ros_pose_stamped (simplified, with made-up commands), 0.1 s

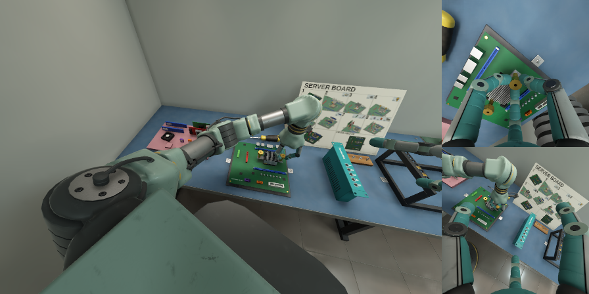R 456 -131 372, 60 54 -60, 60 -79 -11, 142, tips 0 -82 147, 71 41 147, -71 41 147. L 571 79 66, -1 -1 -100, 9 -100 0, 15, tips 0 16 146, 13 -8 146, -13 -9 147. Base. Head 38 48. Camera 89 47 574, 52 41 -75, 61 -79 0
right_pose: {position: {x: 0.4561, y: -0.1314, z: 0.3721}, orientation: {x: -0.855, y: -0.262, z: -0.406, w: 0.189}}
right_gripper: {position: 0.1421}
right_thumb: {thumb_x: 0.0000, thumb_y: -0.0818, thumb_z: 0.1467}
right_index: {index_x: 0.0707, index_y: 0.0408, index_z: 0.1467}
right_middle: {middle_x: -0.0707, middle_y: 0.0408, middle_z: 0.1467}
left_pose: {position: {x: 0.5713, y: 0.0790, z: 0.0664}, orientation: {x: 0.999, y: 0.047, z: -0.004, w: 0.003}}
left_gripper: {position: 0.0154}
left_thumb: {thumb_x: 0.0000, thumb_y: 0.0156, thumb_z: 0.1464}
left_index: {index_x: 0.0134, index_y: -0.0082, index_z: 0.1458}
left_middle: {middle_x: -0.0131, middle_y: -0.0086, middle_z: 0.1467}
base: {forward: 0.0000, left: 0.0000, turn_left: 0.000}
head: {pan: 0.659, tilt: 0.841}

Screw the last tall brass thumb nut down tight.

right_pose: {position: {x: 0.4561, y: -0.1318, z: 0.3721}, orientation: {x: -0.855, y: -0.262, z: -0.407, w: 0.188}}
left_pose: {position: {x: 0.5712, y: 0.0784, z: 0.0667}, orientation: {x: 0.999, y: -0.035, z: -0.005, w: 0.001}}
left_gripper: {position: 0.0161}
left_thumb: {thumb_x: 0.0000, thumb_y: 0.0171, thumb_z: 0.1464}
left_index: {index_x: 0.0149, index_y: -0.0088, index_z: 0.1459}
left_middle: {middle_x: -0.0147, middle_y: -0.0092, middle_z: 0.1468}
